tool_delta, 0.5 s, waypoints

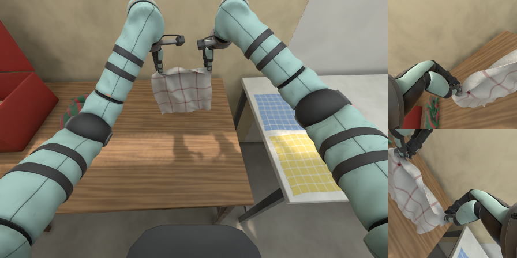R 49 307 519, 0 100 0, -30 0 95, 0, tips 12 31 105, 18 40 105, 4 39 104. L -121 307 510, 1 100 0, 25 0 -97, 0, tips 14 -29 104, 18 -40 105, 4 -36 104. Base. Head 0 46. Camera 1374, 0 79 61, 100 0 0

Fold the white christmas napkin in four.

R507466501498499502500t504528487i497482491m500492495 L492536499502500501500t502474488i497519490m500507496 B500500500
